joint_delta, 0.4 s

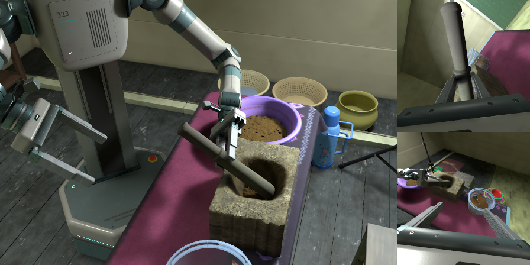R joints 58 32 -28 104 -101 89 -12, 680 -122 417, 32 66 -68, 90 -44 -1, 128. L joints 1 42 -18 115 -131 14 -60, 632 238 208, 85 -52 -9, -39 -49 -78, 44. Torso joints 650. Camera 1399 -168 1036, -71 30 -64, 43 90 -5

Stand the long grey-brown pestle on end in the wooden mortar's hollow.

R500501500501500500501500 L497495500497520505518490
